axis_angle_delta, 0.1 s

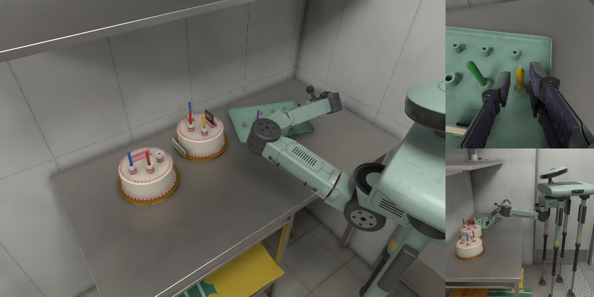R 680 -423 65, 69 -37 -62, -48 -88 -1, 24. Base. Camera 174 712 897, 48 -57 -67, -77 -64 0

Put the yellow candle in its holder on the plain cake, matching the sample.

position: 0.8 -0.4 -0.7; rotation: -0.81 -0.19 -0.56 0.1
